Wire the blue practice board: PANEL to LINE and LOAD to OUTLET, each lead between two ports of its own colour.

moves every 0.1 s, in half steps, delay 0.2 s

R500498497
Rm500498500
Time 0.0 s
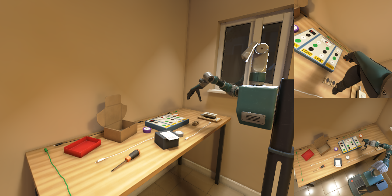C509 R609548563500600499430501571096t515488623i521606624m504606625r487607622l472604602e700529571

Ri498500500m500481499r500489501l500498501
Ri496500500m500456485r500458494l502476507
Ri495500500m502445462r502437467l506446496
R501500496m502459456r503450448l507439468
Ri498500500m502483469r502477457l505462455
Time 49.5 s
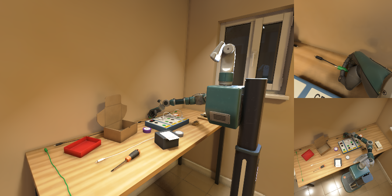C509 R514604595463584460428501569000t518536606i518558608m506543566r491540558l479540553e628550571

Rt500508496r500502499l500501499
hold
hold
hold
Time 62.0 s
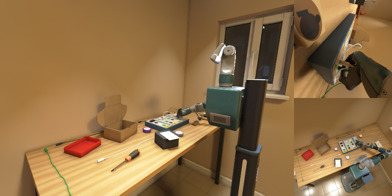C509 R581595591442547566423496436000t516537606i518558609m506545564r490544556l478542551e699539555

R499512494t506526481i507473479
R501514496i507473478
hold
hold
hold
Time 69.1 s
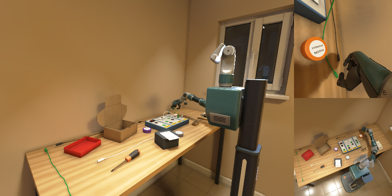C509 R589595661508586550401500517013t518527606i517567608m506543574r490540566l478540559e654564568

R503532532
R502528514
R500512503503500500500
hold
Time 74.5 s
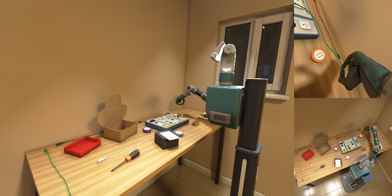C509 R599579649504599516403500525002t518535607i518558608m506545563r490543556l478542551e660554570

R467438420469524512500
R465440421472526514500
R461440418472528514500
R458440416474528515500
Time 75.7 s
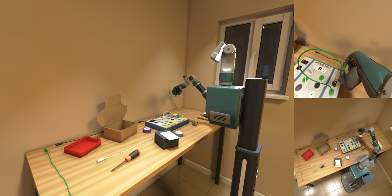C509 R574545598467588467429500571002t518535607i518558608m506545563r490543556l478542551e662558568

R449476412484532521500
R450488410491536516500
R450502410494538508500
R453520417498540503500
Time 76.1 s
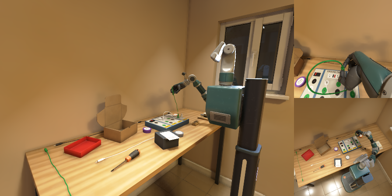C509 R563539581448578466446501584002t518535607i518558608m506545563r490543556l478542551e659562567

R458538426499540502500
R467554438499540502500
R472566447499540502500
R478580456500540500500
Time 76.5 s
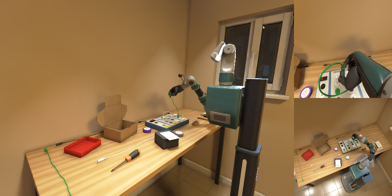C509 R554544566439577481471501596002t518535607i518558608m506545563r490543556l478542551e650566566

R482590461501540498500
R486602469501534498500e490548467
R488608476500524500500e512548467
R492608484500512500500e534544468
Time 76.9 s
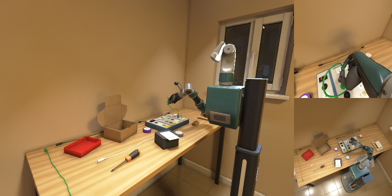C509 R550561559436577498499501600002t518535607i518558608m506545563r490543556l478542551e642575561

R496598489e540536470
R500580493e541524476
R501560496t502519488i504482489e533516482
R500534497
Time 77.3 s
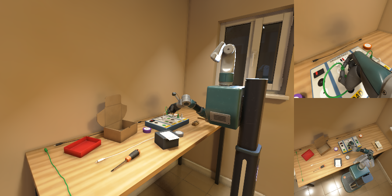C509 R548582556436577503507501600002t518535607i518558608m506545563r490543556l478542551e646584555

hold
hold
hold
hold
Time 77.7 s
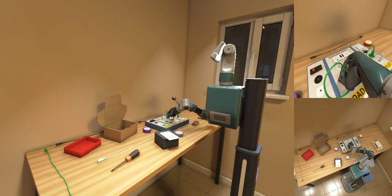C509 R548588556436576503507501600001t518535607i518558608m506545563r490543556l478542551e650586552

R500506497503500502500
R498512499505500504500
R498518499
R500516500502500501500
R500514497502500501500
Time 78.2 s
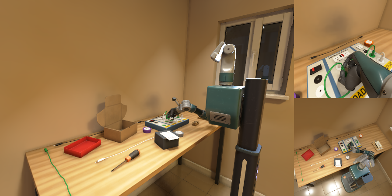C509 R548590556435575505507499600001t518535607i518558608m506545563r490543556l478542551e651587552

R500512497
R501514496
R500514497
R500514497
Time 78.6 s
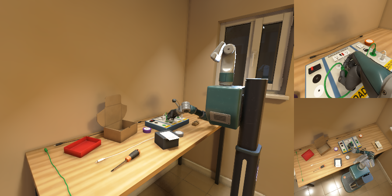C509 R548592556434575505507499600002t518535607i518558608m506545563r490543556l478542551e653587551

hold
R500508497
hold
hold
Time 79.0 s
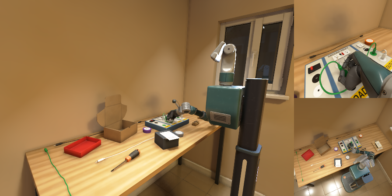C509 R548593556434575505507499600000t519536606i518557608m506545563r490543556l478542551e653588550

R505506496
R508506496
R511506496
R508502496t501514493i503487492
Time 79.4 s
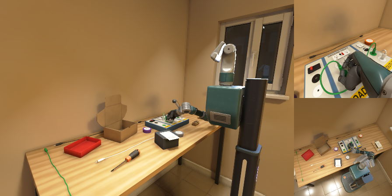C509 R549593557434575506507499600000t519536606i518557608m506545563r490543556l478542551e654588550

hold
R502498497t499497503i500500502m500499511r500497510l501497509
Rt499502502i500497500
hold
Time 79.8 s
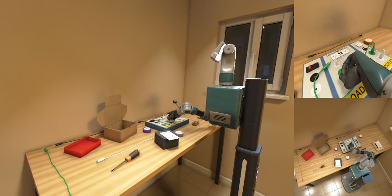C509 R550594556434575505507499600000t518542604i519552607m507545563r490543556l478542551e655588550

Ri501495499
R500498497t500499500i500500499
R500478497t500493499i499507499
R500450497t500488500i498512499
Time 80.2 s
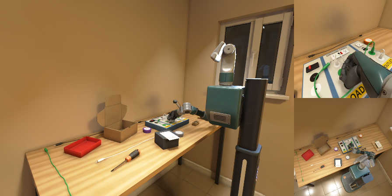C509 R550594556434575505507499600000t517541607i519552609m507544574r490540566l479539560e656588550

R500420497500494500500t500488500i499513500
R497402498498484499500i499508500e477462538
R494402498499474494500e478450546
R491412498501468488500e476446545
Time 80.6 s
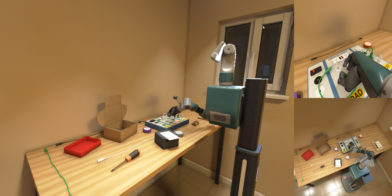C509 R550583556434575503504499600010t517529607i518565608m507544574r490540566l479539560e652586552

R484428498502466481500e470448540
R480440500501466478500
R473452500504468475500
R469462502505468476500
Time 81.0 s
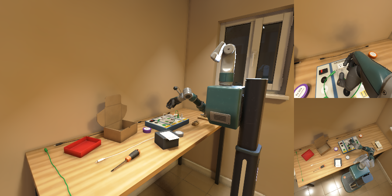C509 R548567556442581490482499598012t518528607i517566608m507544574r490540566l479539560e646576561

R464472501508468476500
R462480501510468477500
R462490501511470478500
R462498501511470478500
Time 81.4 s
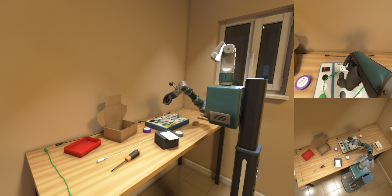C509 R542560556460590483460500592012t518528607i517566608m507544574r490540566l479539560e637567566

R464508501513468480500
R466516499513468480500
R470526500514468481500
R476534499516468482500
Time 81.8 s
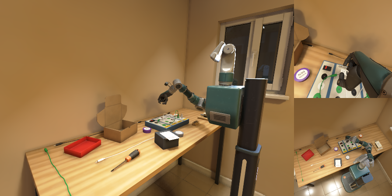C509 R535561557478596484441500581012t518528607i517566608m507544574r490540566l479539560e628561567

R483550500520472480500
R488566499523478480500
R492580497520486483500
R497588498513494490500
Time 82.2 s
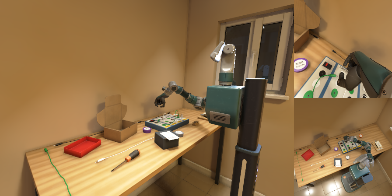C509 R532569558494600493426501567012t518528607i517566608m507544574r490540566l479539560e625559567

R502580497506500495500
R504568498e518524493
R502540497
R500518497
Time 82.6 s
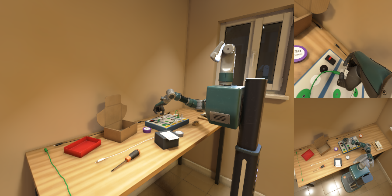C509 R531586558501600500423501564012t518528607i517566608m507544574r490540566l479539560e626564565

R500502497
hold
hold
hold
hold
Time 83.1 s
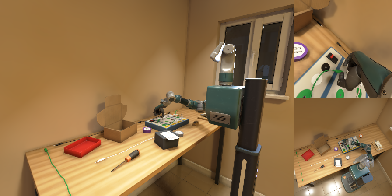C509 R531590558501600501423501564012t518528607i517566608m507544574r490540566l479539560e627566565

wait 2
R501520498500504500500
R501540498500508500500
R501548496
R500536497t500503500i500497500
R500526497t500505498i501496498r500500499l500500499
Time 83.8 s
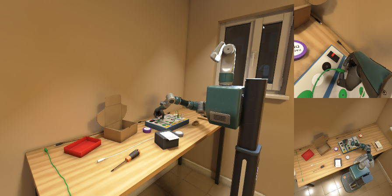C509 R532595558501600500425501567012t518528607i517566608m507544574r490540566l479539560e628568564

R500518497t500502500i500498500r500501500
Rt501504498i501496498m500500499r500500499
R500502497t501509496i502491496m500500497r500500497l500501498
Rt501510496i502490496l501500497
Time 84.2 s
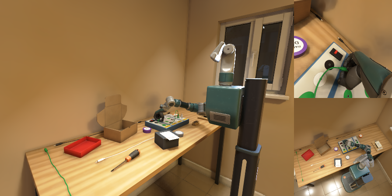C509 R532600558501600500426501567007t518531606i518563607m507544574r490540565l479539559e629570562

Rt500504499i500496499m500500497r500500497l501501497
Rt499499501i499500501m500500497r500500497l501501497
Rt500502500i500497500m500500497
Rt501509496i502491496m500500497r500500497l500500498
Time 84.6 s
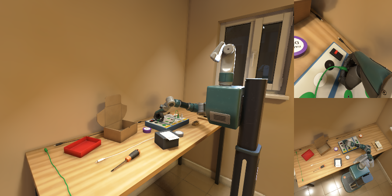C509 R531600558501600500426501567001t518535605i519559606m507544570r490540562l479539556e629571562

Rt502515492i503487493m500500497r500501497l500500498
Ri503487492m500500497l500500498
R501496496t502515492i501485492m500500497r500501498l500501498
R501490496
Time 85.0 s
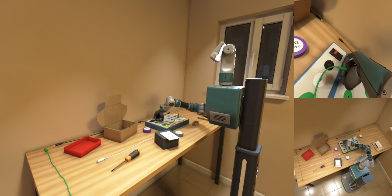C509 R532600558501600500426501567000t518537604i522558606m507544566r490541558l479540553e629570562

R500476497m500501498r500501499
R500460497i503485491l500501499
R500460497
R500476497r499501499
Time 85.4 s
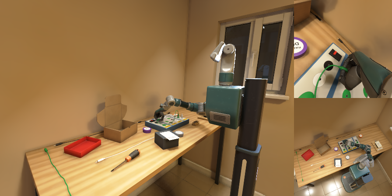C509 R532597558501600500426501567000t519537605i518558607m507544563r490542557l478541552e629570563

hold
hold
hold
R500472497500502500500
R500440497e484470511
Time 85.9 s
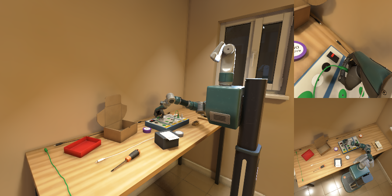C509 R532593558501600500426501567000t519537605i519558607m507545563r490543556l478542551e628568564

R503408500e482458517
R510394503e483448520
R527390510
R544394518
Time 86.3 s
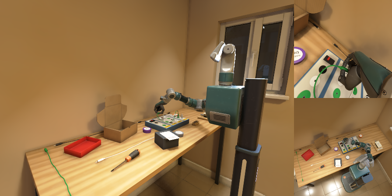C509 R532580559501600500426501567000t519537605i519558607m507545563r490543556l478542551e625563565

R564412528
R581428536
R594450541500502500500
R602466541500504500500
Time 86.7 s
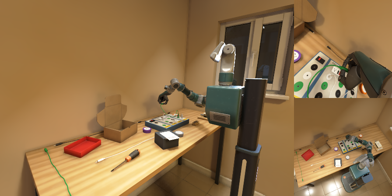C509 R542561563501600500426500567000t519537605i519558607m507545563r490543556l478542551e628554570

R604482541501514498500
R606488542501524498500e602482501
R606498539500532497500t501515493i502484490e614468498
R607502541498536499500e617460491
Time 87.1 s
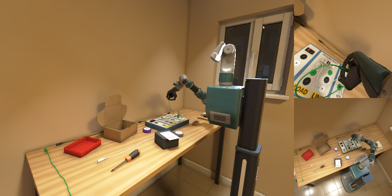C509 R562555573501600501430500572000t519537605i519558607m507545563r490543556l478542551e646551572

R607512538500538500500
R606516535501538498500
R606524532501538498500
R606528529501538498500
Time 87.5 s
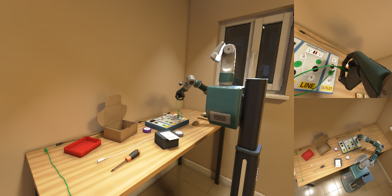C509 R584556581501600500451501587000t518537605i520558607m507545563r490543556l478542551e668544571

R606534525500538500500
R604540521500538500500
R600546517501538498500
R596552512501540498500
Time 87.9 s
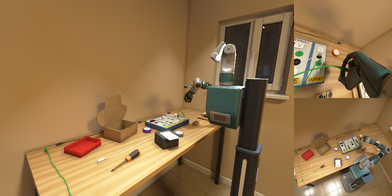C509 R606563588501600499476501597000t518537605i520558607m507545563r490543556l478542551e690537562

R592560507500540500500
R588564503500540500500
R580566500500540500500
R574570495500538500500
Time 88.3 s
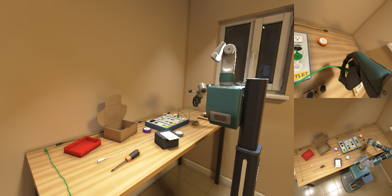C509 R625575591501600499503501600000t518537605i520558607m507545563r490543556l478542551e705521550

R570578493501534498500
R564584491500528497500t503515492i502484489
R554586491498518499500
R543584492500508500500
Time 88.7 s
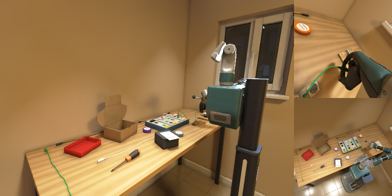C509 R640590590501600499529501596000t518537605i520558607m507545563r490543556l478542551e708513545

R528572493
R512558494
R502540497
R501524498
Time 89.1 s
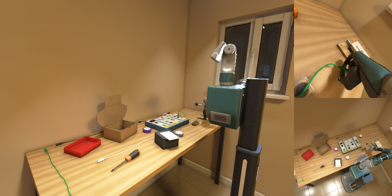C509 R648607589501600498534501594000t519537605i518558607m507545563r490543556l478542551e708514546

R500510497
R500502497
hold
hold
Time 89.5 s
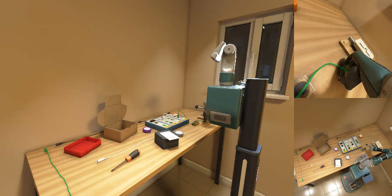C509 R649611589501600498534501594000t519537605i518558607m507545563r490543556l478542551e707516547

Rt501508496i502491495
Rt499500500i500499500
Rt500499500i500501500
Rt500499500i500502500
Rt500498500i500502499
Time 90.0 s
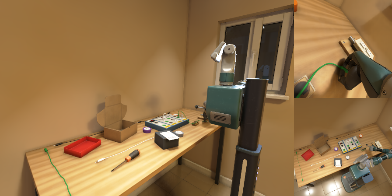C509 R649611589501600498534501594001t520536606i518558607m507545563r490543556l478542551e707516547

hold
Rt500498500
Rt500499499
R501484498t499495501i499505500m500499503r500499502l500499501
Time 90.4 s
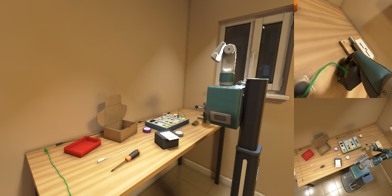C509 R649611589501600498534501594004t519533606i518561607m507545563r490543556l478542551e707516547

R503456500i499505501m500500506r501497503l500499503
R506424499t498496501m500500506r500498506l500499503
R508400499m500500506r500499504l501498506
R514386501500500503500m500499505r500500503
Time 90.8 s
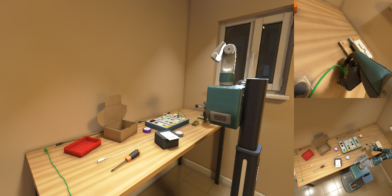C509 R649607589501600498534501594010t519529607i518565607m507544566r490541558l478541552e708514546

R516380502502500507500m500499504r500500502l500500503
R516382502505500514500r500500502l500500502
R516382502507500518500r500500502
R516384502508500523500r500500502
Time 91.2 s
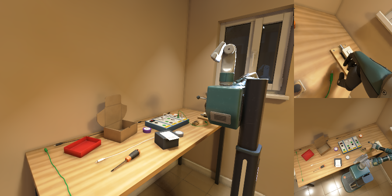C509 R651586590499600499534501594012t517528607i517566608m507543573r490540563l478539558e712500535

R516390499511500528500r500500502
R508424496513498532500
R496478492514496535500
R486524489509488532500
